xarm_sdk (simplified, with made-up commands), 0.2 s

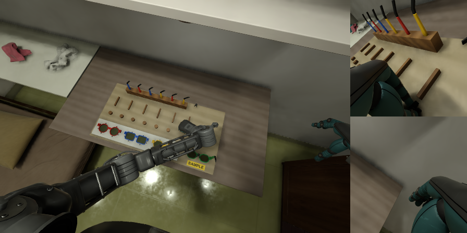R 449 -409 341, 0 0 -100, 100 0 0, 96, tips 15 -12 123, 21 106 124, 4 106 125, -13 107 122. L 450 21 24, 1 0 -100, -42 -91 0, 0, tips 15 -36 124, 16 -58 126, 6 -43 74, -10 -40 65. Base. Head 17 69. Camera 213 17 822, 35 11 -93, 30 -96 0
right.set_servo_cartesian([449.0, -409.4, 341.1, -180.0, 0.0, 90.0])
right.set_gripper_position(850)
right.move_thumb(15.0, -12.1, 123.1)
right.move_index(21.1, 105.7, 124.2)
right.move_middle(4.0, 106.3, 125.3)
right.move_ring(-12.5, 106.7, 121.6)
left.set_servo_cartesian([449.7, 20.8, 24.1, -179.9, -0.4, -24.5])
left.set_gripper_position(1)
left.move_thumb(15.1, -35.6, 124.4)
left.move_index(16.0, -58.1, 125.5)
left.move_middle(6.2, -43.5, 74.0)
left.move_ring(-9.9, -40.2, 65.3)
base.move(0.0, 0.0, 0.0)
head.move(17.2, 68.8)

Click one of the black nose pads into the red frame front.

right.set_servo_cartesian([449.0, -409.3, 341.2, -180.0, 0.0, 90.0])
right.move_thumb(14.9, -12.0, 123.1)
left.set_servo_cartesian([449.5, 20.9, 24.3, -179.9, -0.4, -24.5])
left.set_gripper_position(0)
left.move_thumb(15.9, -43.4, 122.0)
left.move_index(16.9, -51.9, 123.6)
left.move_middle(6.1, -43.3, 71.5)
left.move_ring(-9.9, -40.2, 62.9)
